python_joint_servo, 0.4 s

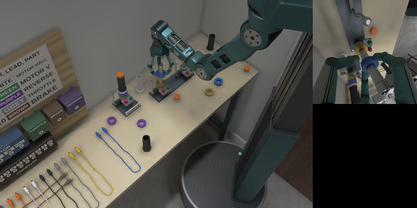R joints 27 22 87 -11 -97 -139, 448 -164 157, -13 38 -92, -32 86 40, 43, tips 0 -24 150, 28 16 152, -29 17 152. Torso joints 811. Base. Camera 210 829 1338, 15 -55 -82, -97 -24 -1
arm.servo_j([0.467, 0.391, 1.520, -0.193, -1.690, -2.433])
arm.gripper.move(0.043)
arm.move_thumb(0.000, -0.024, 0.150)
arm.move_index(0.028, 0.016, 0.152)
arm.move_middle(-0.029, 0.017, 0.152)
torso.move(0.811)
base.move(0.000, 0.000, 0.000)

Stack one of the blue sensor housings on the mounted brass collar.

arm.servo_j([0.500, 0.420, 1.293, -0.130, -1.555, -2.422])
arm.gripper.move(0.028)
arm.move_thumb(0.000, -0.023, 0.149)
arm.move_index(0.019, 0.010, 0.149)
arm.move_middle(-0.019, 0.010, 0.149)
